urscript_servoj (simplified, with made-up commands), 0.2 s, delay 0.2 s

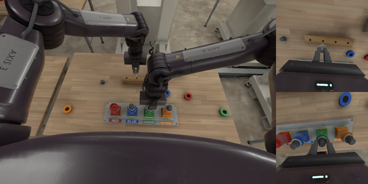R joints 93 22 -113 116 -69 -7 2, 348 -53 120, -1 0 -100, 0 -100 0, 29. L joints 97 4 -122 67 -63 18 -25, 561 31 134, 1 0 -100, -1 -100 0, 11. Torso joints 933. Base. Head 2 62. Camera 123 1 695, 47 2 -88, 4 -100 0
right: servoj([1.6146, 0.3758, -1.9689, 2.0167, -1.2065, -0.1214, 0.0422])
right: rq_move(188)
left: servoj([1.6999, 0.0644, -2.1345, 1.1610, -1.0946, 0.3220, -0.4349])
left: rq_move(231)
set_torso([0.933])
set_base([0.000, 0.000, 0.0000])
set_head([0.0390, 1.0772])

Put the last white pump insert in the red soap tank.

right: rq_move(167)
left: servoj([1.7865, 0.3032, -2.0624, 1.5931, -1.1390, 0.1897, -0.2943])
left: rq_move(255)
set_base([0.000, 0.000, 0.0004])
